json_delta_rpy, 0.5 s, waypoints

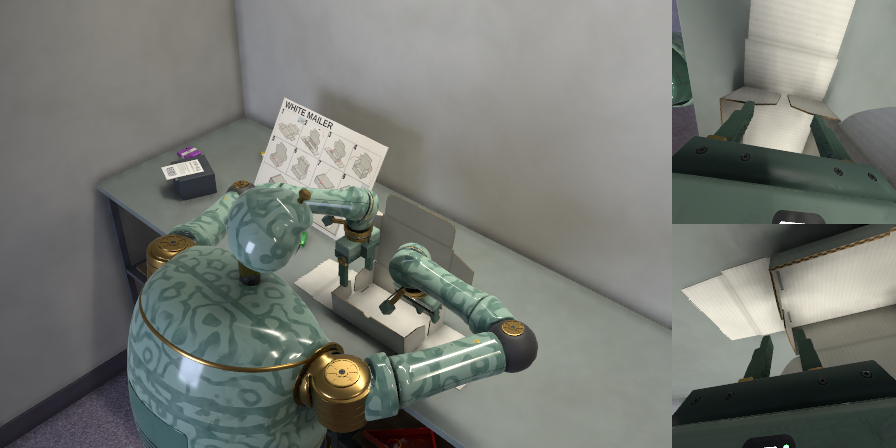R 516 -109 921, 39 0 -92, 0 100 0, 33. L 521 118 903, -1 1 -100, 100 -2 -1, 79. Base. Camera -472 -782 2053, 57 56 -60, 70 -72 -1

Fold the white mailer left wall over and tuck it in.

{"right": {"position": {"x": 7.0, "y": 1.8, "z": -21.2}, "rotation": {"roll": 0.0, "pitch": 0.1, "yaw": 0.0}}, "left": {"position": {"x": 2.4, "y": -2.4, "z": -8.6}, "rotation": {"roll": -0.3, "pitch": 0.7, "yaw": -0.1}, "grip": 0.63}, "base": {"forward": 0.0, "left": -0.1, "turn_left": 0.0}}
